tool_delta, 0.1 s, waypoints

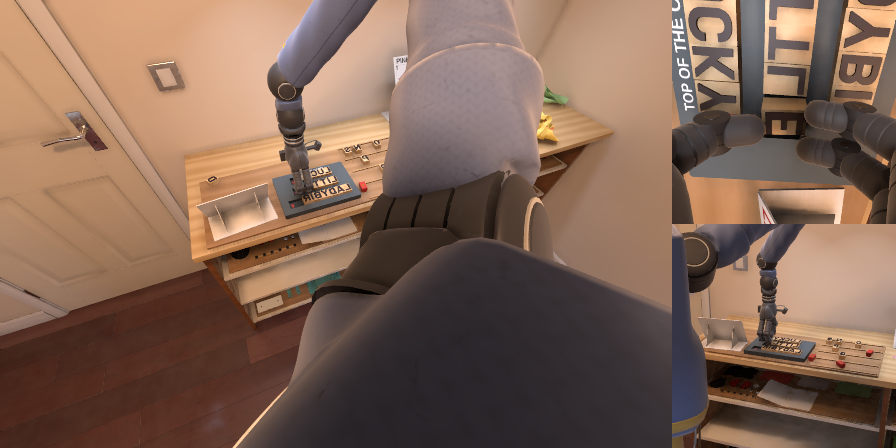R -126 656 699, -1 100 1, 37 1 -93, 26, tips 0 -26 159, 15 24 161, -15 21 159. Base. Head -59 51. Camera 708, 0 78 63, 100 0 0

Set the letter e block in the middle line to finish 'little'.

R501499500500501500486t500501499i500496499m500500500 B500500500 E501500
